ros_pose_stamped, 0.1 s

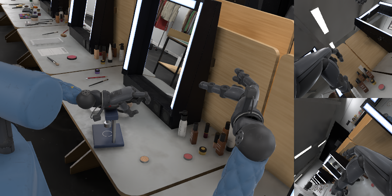R 609 -129 517, -8 100 4, 100 8 3, 96, tips 17 -13 122, 29 106 123, 6 107 125, -18 107 121. L 619 259 232, 78 -20 -60, -54 27 -80, 30, tips 17 -15 108, 27 -78 109, 6 -44 74, -13 -41 67. Camera 83 -634 822, 46 75 -47, 87 -49 7
right_pose: {position: {x: 0.6087, y: -0.1295, z: 0.5166}, orientation: {x: -0.461, y: -0.515, z: -0.498, w: 0.523}}
right_gripper: {position: 0.0960}
right_thumb: {thumb_x: 0.0168, thumb_y: -0.0127, thumb_z: 0.1219}
right_index: {index_x: 0.0291, index_y: 0.1060, index_z: 0.1235}
right_middle: {middle_x: 0.0056, middle_y: 0.1070, middle_z: 0.1246}
right_ring: {ring_x: -0.0180, ring_y: 0.1068, ring_z: 0.1211}
left_pose: {position: {x: 0.6191, y: 0.2593, z: 0.2322}, orientation: {x: -0.503, y: 0.738, z: -0.337, w: 0.298}}
left_gripper: {position: 0.0299}
left_thumb: {thumb_x: 0.0174, thumb_y: -0.0146, thumb_z: 0.1079}
left_index: {index_x: 0.0268, index_y: -0.0782, index_z: 0.1093}
left_middle: {middle_x: 0.0056, middle_y: -0.0438, middle_z: 0.0745}
left_ring: {ring_x: -0.0132, ring_y: -0.0407, ring_z: 0.0665}

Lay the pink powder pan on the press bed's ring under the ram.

right_pose: {position: {x: 0.6090, y: -0.1298, z: 0.5161}, orientation: {x: -0.461, y: -0.515, z: -0.498, w: 0.523}}
left_pose: {position: {x: 0.6478, y: 0.2375, z: 0.2037}, orientation: {x: -0.470, y: 0.773, z: -0.281, w: 0.320}}
left_thumb: {thumb_x: 0.0173, thumb_y: -0.0143, thumb_z: 0.1076}
left_index: {index_x: 0.0264, index_y: -0.0783, index_z: 0.1092}
left_middle: {middle_x: 0.0056, middle_y: -0.0430, middle_z: 0.0752}
left_ring: {ring_x: -0.0131, ring_y: -0.0409, ring_z: 0.0667}
